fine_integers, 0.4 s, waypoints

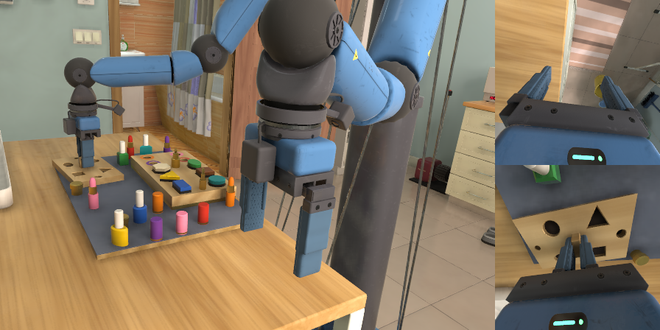R 558 -367 43, 0 1 -100, -13 99 1, 15. L 505 385 185, 0 0 -100, 0 100 0, 94. Base. Camera 761 705 409, -52 -79 -32, -85 53 7
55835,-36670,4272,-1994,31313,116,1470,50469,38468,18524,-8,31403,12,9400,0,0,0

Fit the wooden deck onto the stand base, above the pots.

55528,-36442,5213,-2562,31372,25,821,50466,38472,18528,-5,31399,22,9400,13,10,1
